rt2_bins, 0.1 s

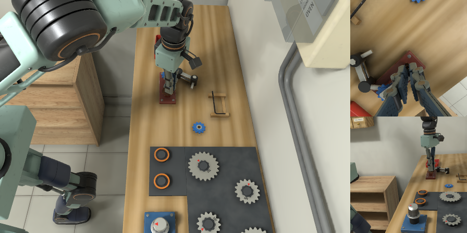R 477 307 68, 0 0 -100, -47 -88 0, 6. Base. Camera 440 -264 769, 6 55 -84, 100 -2 6

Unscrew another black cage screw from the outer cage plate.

0 128 128 128 128 128 129 255 128 128 128
